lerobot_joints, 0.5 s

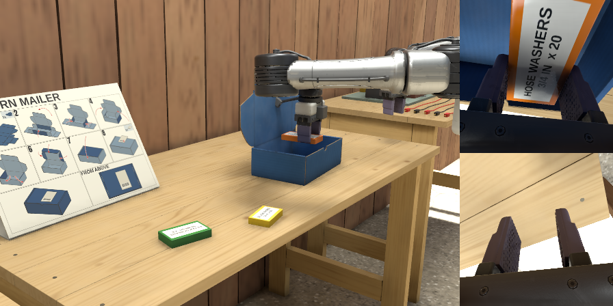R joints 96 42 -103 103 92 -80 63, 523 -198 125, 0 0 -100, -4 -100 0, 40. L joints 87 47 -95 110 85 -84 85, 493 215 96, 0 0 -100, 38 -93 0, 54. Torso joints 251. Camera -602 1242 451, 80 -54 -26, -56 -83 0
{"right_j1.pos": 95.6, "right_j2.pos": 42.0, "right_j3.pos": -102.7, "right_j4.pos": 103.4, "right_j5.pos": 91.9, "right_j6.pos": -80.3, "right_j7.pos": 62.8, "right_grip.pos": 43, "left_j1.pos": 86.6, "left_j2.pos": 47.3, "left_j3.pos": -95.4, "left_j4.pos": 109.6, "left_j5.pos": 85.2, "left_j6.pos": -83.5, "left_j7.pos": 84.9, "left_grip.pos": 57, "t1.pos": 250.6}

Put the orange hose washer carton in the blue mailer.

{"right_j1.pos": 95.4, "right_j2.pos": 42.0, "right_j3.pos": -102.7, "right_j4.pos": 103.3, "right_j5.pos": 91.7, "right_j6.pos": -80.1, "right_j7.pos": 62.8, "right_grip.pos": 43, "left_j1.pos": 80.5, "left_j2.pos": 45.6, "left_j3.pos": -99.1, "left_j4.pos": 105.9, "left_j5.pos": 79.3, "left_j6.pos": -76.5, "left_j7.pos": 84.2, "left_grip.pos": 55, "t1.pos": 252.0}
